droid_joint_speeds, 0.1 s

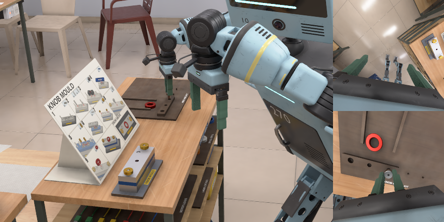R joints 101 121 -84 108 96 -78 -2, 219 -649 56, 0 0 -100, -19 -98 0, 22. L joints 149 32 -85 79 -66 114 -127, 508 200 365, 0 0 -100, 0 -100 0, 110. Torso joints 387. Base. Camera 1074 1230 920, -37 -83 -42, -90 43 -5

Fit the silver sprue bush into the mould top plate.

[-0.04, 0.04, 0.56, 0.11, 0.17, -0.48, 0.13, 1.00, 0.00, 0.00, 0.00, -0.01, 0.00, 0.00, -0.01, 0.00, -0.002, 0.000, 0.000, 0.00]
